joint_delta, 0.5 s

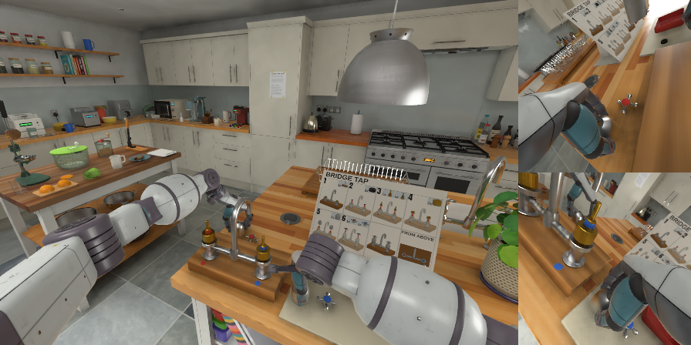R joints 81 22 -79 106 -145 80 -116, 669 120 46, 0 0 -100, 96 29 0, 43, tips 21 24 153, 30 88 155, 6 88 154. L joints 83 44 -64 50 100 -62 -52, 887 439 36, 0 0 -100, -69 72 0, 43, tips 22 -23 153, 30 -88 155, 5 -85 154. Torso joints 526. Base. Head 23 22. Camera 166 37 618, 85 36 -38, 39 -92 0

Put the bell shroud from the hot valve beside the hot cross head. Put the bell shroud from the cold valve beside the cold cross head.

R498500498497496496501485t502515498i499490498m500496499 L497499502498498503498485t501485498i499510498m501504499 B500500500 E499500
